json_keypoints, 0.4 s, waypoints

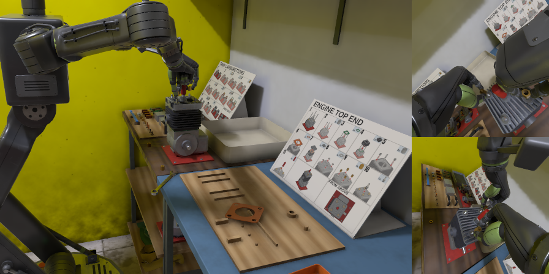R 462 -32 263, 5 14 -99, 66 74 14, 1, tips 15 35 124, 16 58 126, 7 45 63, -10 43 56, -22 42 51. L 530 41 263, 6 -6 -100, -97 24 -7, 0, tips 14 -37 124, 16 -60 125, 7 -45 62, -10 -43 56, -22 -42 51. Base. Camera 113 -1225 559, 34 87 -35, 94 -35 4
{"right": {"points": [455.1, -49.6, 381.2, 454.5, -40.3, 261.1, 468.6, -24.5, 264.2], "thumb": [15.1, 35.1, 124.1], "index": [15.7, 57.8, 125.7], "middle": [6.6, 45.1, 62.8], "ring": [-10.1, 43.1, 55.8], "little": [-21.9, 42.0, 51.0]}, "left": {"points": [522.7, 48.9, 382.2, 519.6, 43.8, 261.9, 539.4, 38.9, 263.3], "thumb": [14.3, -36.8, 124.0], "index": [15.7, -59.7, 124.9], "middle": [6.6, -45.0, 62.2], "ring": [-10.2, -43.2, 55.7], "little": [-22.1, -42.2, 50.9]}, "base": [0.0, 0.0, 0.000]}

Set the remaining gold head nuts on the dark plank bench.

{"right": {"points": [436.7, -77.7, 382.7, 436.1, -68.8, 262.6, 450.5, -55.2, 265.2], "thumb": [17.1, 45.6, 121.1], "index": [17.8, 46.3, 121.7], "middle": [6.6, 45.0, 62.6], "ring": [-10.4, 42.5, 56.0], "little": [-21.3, 41.7, 51.6]}, "left": {"points": [511.9, 86.4, 384.2, 508.3, 81.6, 263.9, 527.3, 75.5, 265.3], "thumb": [16.2, -46.8, 121.0], "index": [17.2, -50.2, 121.9], "middle": [6.5, -44.5, 62.5], "ring": [-10.5, -42.6, 55.9], "little": [-21.7, -42.2, 51.0]}}
